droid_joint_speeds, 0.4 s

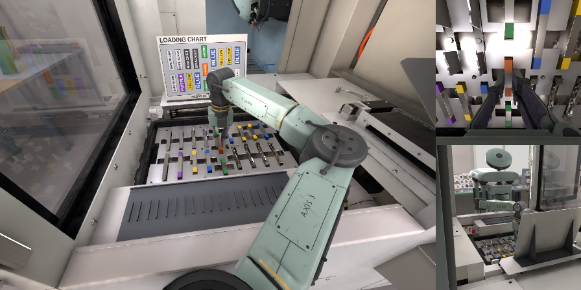R joints 55 101 -85 88 -78 95 35, 772 -93 91, 0 0 -100, 0 -100 0, 14. Torso joints 617. Base. Head -8 41. Camera 240 -11 542, 75 -10 -66, -14 -99 0

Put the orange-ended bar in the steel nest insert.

[0.00, -0.03, -0.03, 0.02, -0.03, -0.03, 0.01, 1.00, 0.000, 0.000, 0.000, 0.000, 0.00, 0.00]
